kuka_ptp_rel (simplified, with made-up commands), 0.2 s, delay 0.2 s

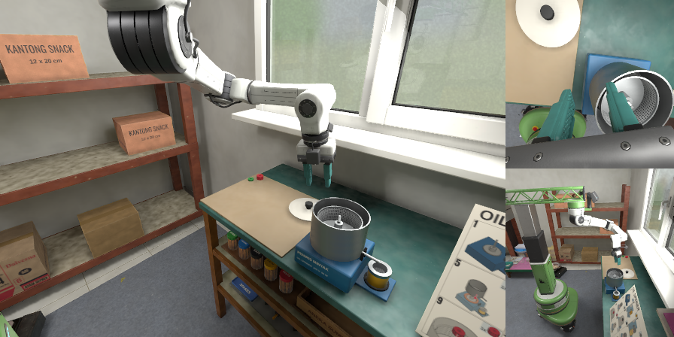R joints -37 71 100 119 -62 -84 81, 671 -171 223, 13 -10 -99, 27 -96 13, 43. Torso joints 524. Base. Camera 91 -445 562, 66 61 -43, 67 -74 -2

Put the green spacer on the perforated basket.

PTP_REL {A1 -4.64, A2 -0.99, A3 0.35, A4 1.13, A5 2.75, A6 0.61, A7 -4.35}
